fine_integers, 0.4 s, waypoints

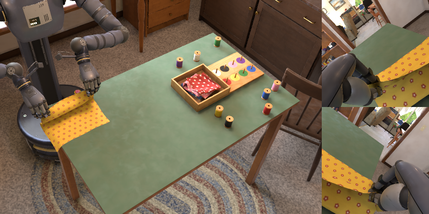R 563 -199 89, 27 12 -95, 96 6 28, 0, tips 14 43 124, 20 52 126, 3 51 125, -13 47 122, -28 49 110. L 559 10 90, 27 -11 -96, -95 12 -28, 0, tips 14 -41 124, 20 -52 126, 3 -48 126, -13 -47 122, -28 -49 109. Base. Camera 1642 -440 1310, -51 42 -75, 59 81 4
56336,-19856,8938,20292,21975,4161,0,1354,4334,12416,1964,5209,12601,325,5077,12512,-1259,4680,12173,-2801,4935,10959,55875,973,8997,-19663,22455,-4040,0,1389,-4070,12444,1987,-5215,12608,343,-4766,12613,-1267,-4732,12180,-2764,-4896,10923,0,0,0

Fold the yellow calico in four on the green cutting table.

59439,-19922,8433,21318,22904,2381,0,1738,6492,11451,1945,3775,11978,414,4498,12248,-1259,4749,12161,-2794,4931,10960,58838,1057,8587,-20684,23418,-2263,0,1733,-6241,11579,1945,-3792,12044,468,-4102,12243,-1264,-4764,12182,-2751,-4925,10921,-15,0,1
